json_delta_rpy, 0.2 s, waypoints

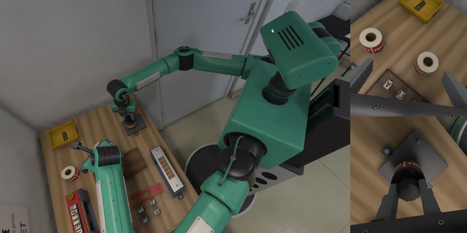R 603 163 86, 0 0 -100, -91 -43 0, 32. L 579 412 155, 67 1 -74, 2 -100 1, 110. Base. Camera 171 471 823, 25 -49 -83, -88 -48 1

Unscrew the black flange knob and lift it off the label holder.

{"right": {"position": {"x": 0.1, "y": 1.0, "z": -0.5}, "rotation": {"roll": 0.1, "pitch": -0.4, "yaw": 29.0}, "grip": 0.19}, "left": {"position": {"x": 0.1, "y": 0.2, "z": -0.2}, "rotation": {"roll": -0.6, "pitch": 0.2, "yaw": 0.0}}, "base": {"forward": 0.1, "left": -0.2, "turn_left": 0.0}}
